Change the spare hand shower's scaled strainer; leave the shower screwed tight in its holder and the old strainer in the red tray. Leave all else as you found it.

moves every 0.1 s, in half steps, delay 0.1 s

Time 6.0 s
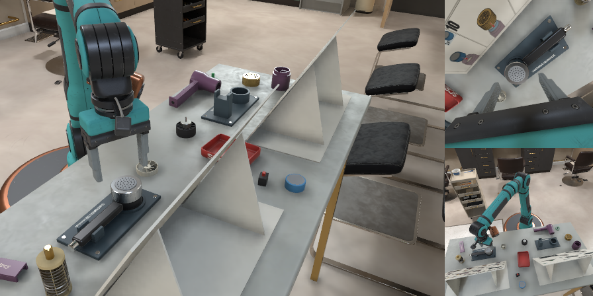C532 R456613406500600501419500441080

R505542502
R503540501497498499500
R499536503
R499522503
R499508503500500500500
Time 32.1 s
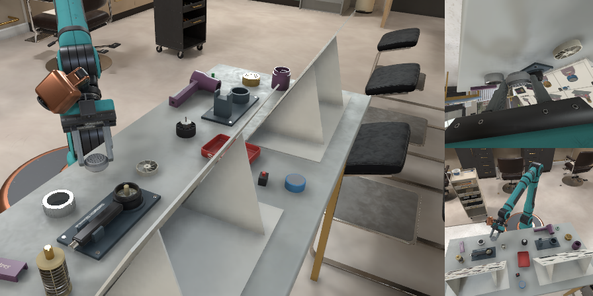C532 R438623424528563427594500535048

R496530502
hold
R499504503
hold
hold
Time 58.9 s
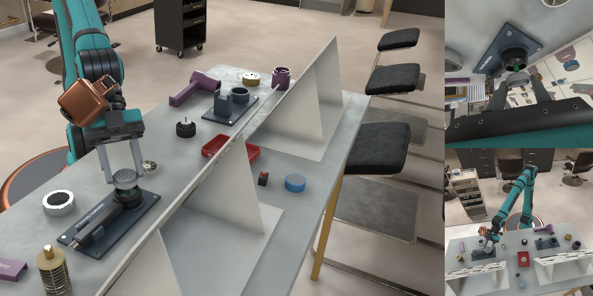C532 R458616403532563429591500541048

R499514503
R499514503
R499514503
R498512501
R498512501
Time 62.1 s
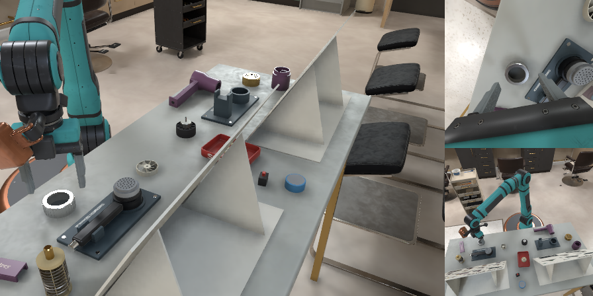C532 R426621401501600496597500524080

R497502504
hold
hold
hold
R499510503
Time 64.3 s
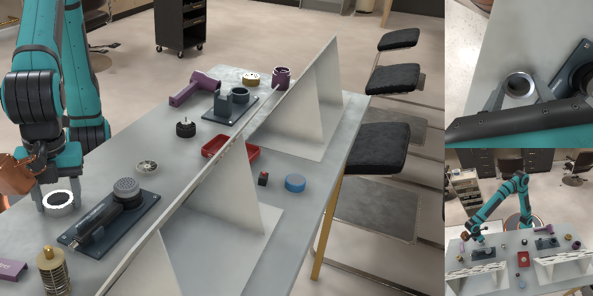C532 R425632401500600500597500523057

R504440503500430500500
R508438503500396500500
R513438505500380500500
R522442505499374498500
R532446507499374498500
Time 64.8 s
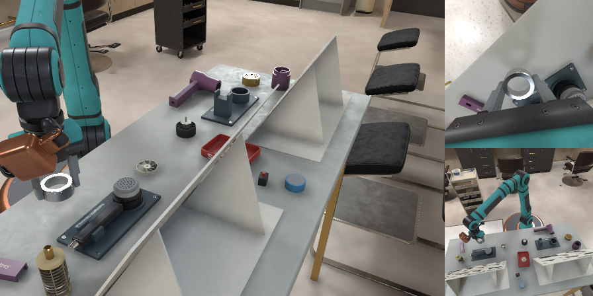C532 R426621401499600500572500569057

R541456507499374498500
R548464508500374500500
R554476507502374499500
R558486510502374499500
R560492509502374499500
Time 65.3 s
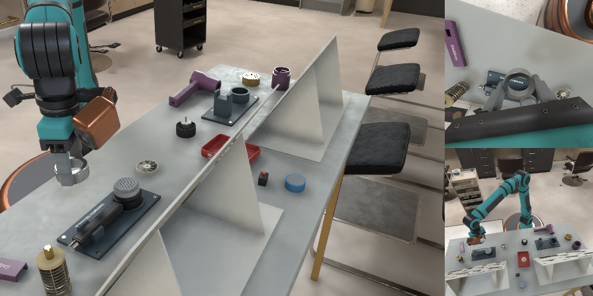C532 R435612402500600499486500599057

R560496509500374500500
R560498509500374500500
R560502509502374499500
R558504510502374499500
R557510508502376499500
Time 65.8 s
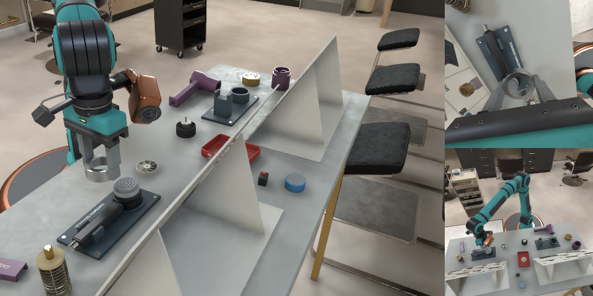C532 R449612404500600500411500546057

R546516507500396500500
R529522506500430500500
R511520504500466500500
R502512504
hold
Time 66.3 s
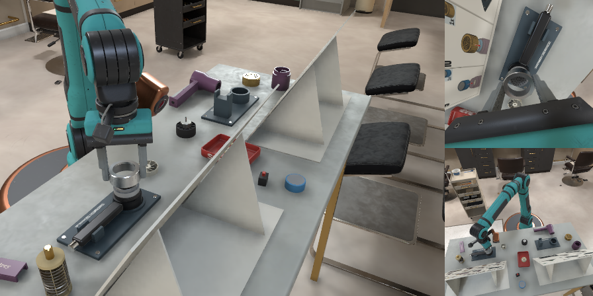C532 R458616405499600500402500480057

hold
hold
R498502501499498498500
R496508502
R496512502
R497514504
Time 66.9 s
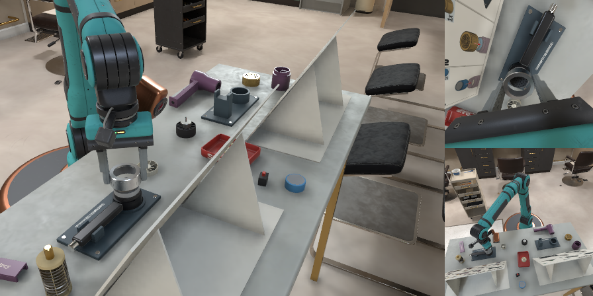C532 R458617405500600500402500479057

R499514503
R499514503
R498514501
R498512501
R499514503
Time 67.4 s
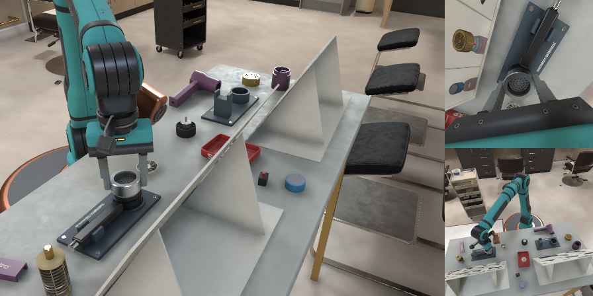C532 R457621405500600500402500478057

R499512503
R499508503
hold
hold
R498500501500546500500
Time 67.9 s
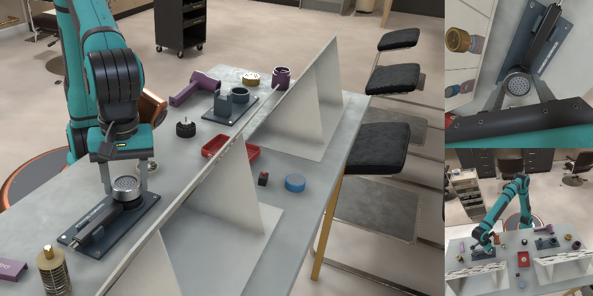C532 R457623405500600500402500478057

R498500501500594500500
R498500501500630500500
R498500501500638500500
R498500501500640500500
R498500501500642500500
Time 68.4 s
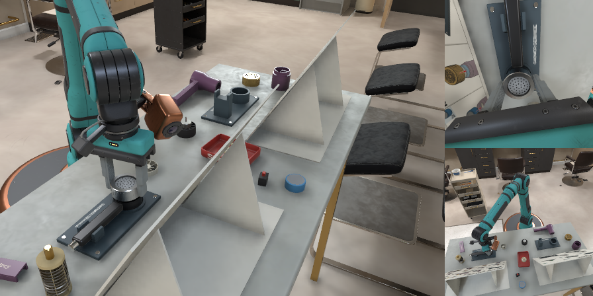C532 R457623405500600500408500540057

R496500502500642500500
R496500502500642500500
R496500502500640500500
R496500502500640500500
R496500502500640500500
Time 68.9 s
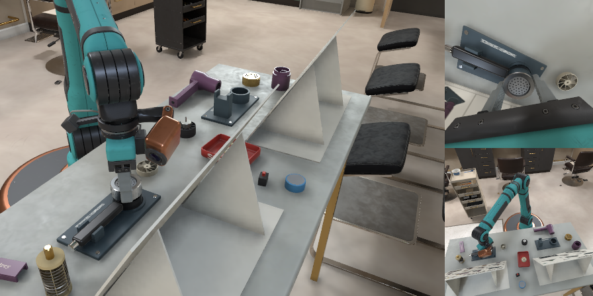C532 R458623405500600500489500599057

R496500502500642500500
R497500504500642500500
R497500504500642500500
R499500503500640500500
R499500503500640500500
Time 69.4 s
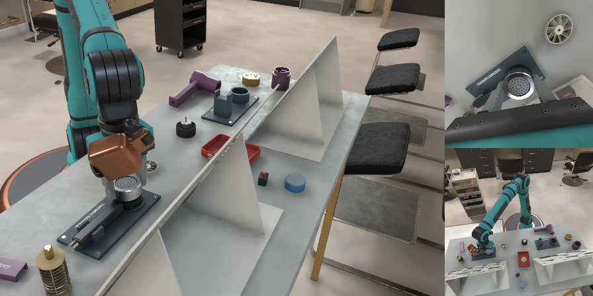C532 R457623405500600500574500568057

R499500503500640500500
R499500503500642500500
R499500503500642500500
R499500503500642500500
R499500503500640500500
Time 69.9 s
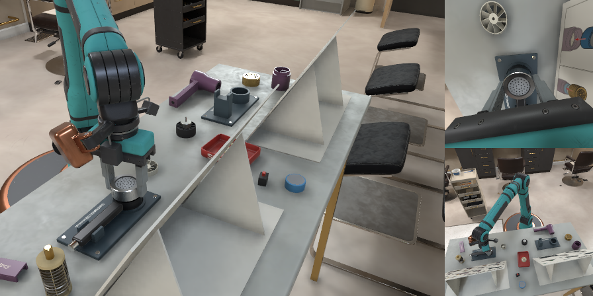C532 R457624405500600500592500460057

R499500503500640500500
R499500503500640500500
R500500500499642498500
R500500500499642498500
R500500500500642500500
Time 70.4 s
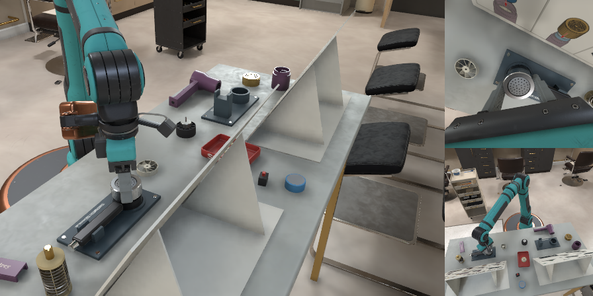C532 R457624405500600500522500402057

R500500500500640500500
R500500500500634500500
R498500501500594500500
R498500501500550500500
hold
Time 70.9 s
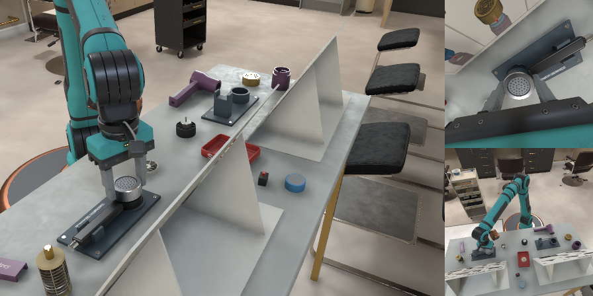C532 R457624405500600500424500435057

hold
hold
R500500500498500501510
hold
hold
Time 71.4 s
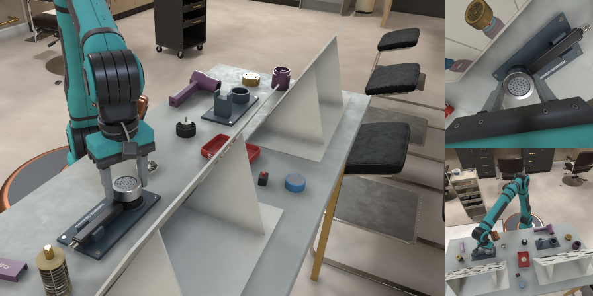C532 R457624405500600500420500440067

hold
R497494504500492500500
R497496504500454500500
R497496504500410500500
R497496504500376500500
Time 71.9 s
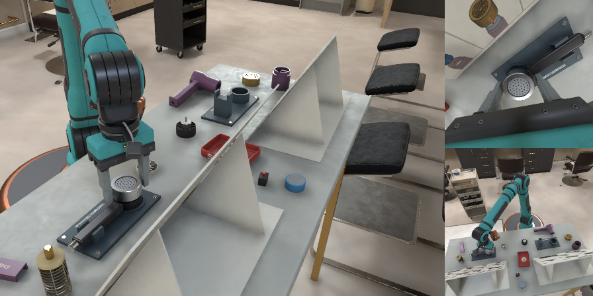C532 R457624405500600500424500435067

R499496503500362500500
R499498503500360500500
R498498501500360500500
R498496501500360500500
R498496501500360500500
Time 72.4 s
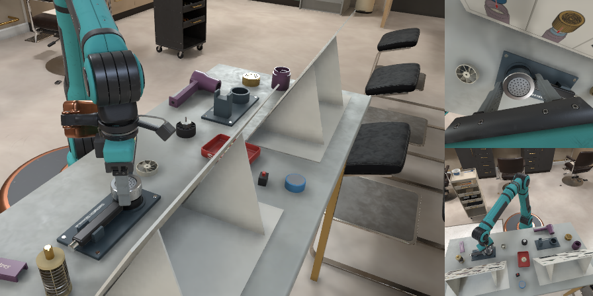C532 R457624405500600500522500402067

R499496503500360500500
R499496503499360498500
R499496503499360498500
R499496503497362499500
R499498503497362499500
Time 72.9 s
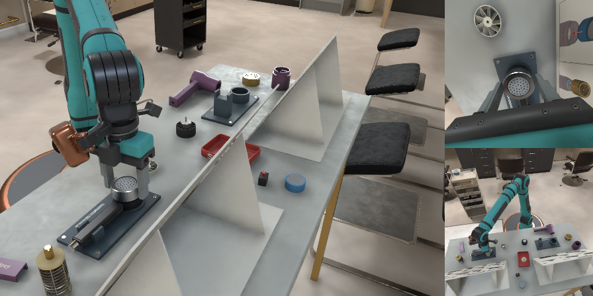C532 R457624405500600501592500461067

R499496503497362499500
R498496501500360500500
R498496501500360500500
R498498501500360500500
R497498504499360498500
